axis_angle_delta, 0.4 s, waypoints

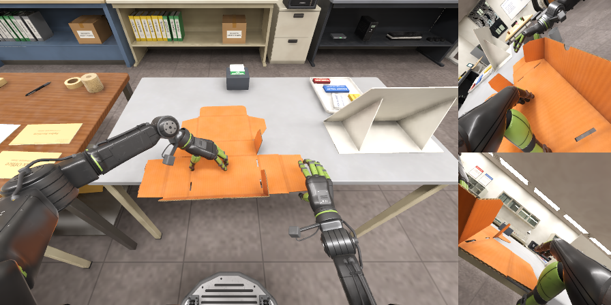R 446 -249 803, 77 3 -64, 64 3 77, 96, tips 15 -12 123, 21 104 125, 4 106 125, -12 107 121, -28 104 102. L 500 73 795, 2 -3 -100, -4 100 -3, 96, tips 15 13 122, 21 -106 124, 4 -106 125, -13 -107 122, -27 -103 103. Base. Head 0 50. Camera 95 0 1363, 64 0 -77, 0 -100 0

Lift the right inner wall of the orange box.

right position: 0.9 1.1 6.6; rotation: -0.11 0.83 0.54 3.4; thumb: 0.0 0.1 0.0; index: 0.0 0.1 -0.1; middle: 0.0 -0.1 0.0; ring: 0.0 0.0 0.0; little: 0.0 0.0 0.0
left position: -0.4 0.3 -1.5; rotation: 0.80 0.59 -0.08 1.2; gripper: 8.9; thumb: -0.2 -0.6 0.1; index: 0.0 0.1 0.0; middle: 0.1 1.1 0.2; ring: 0.0 0.0 0.0; little: 0.0 -0.2 0.0
base: 0.0 0.0 0.0
head: 0.1 0.0
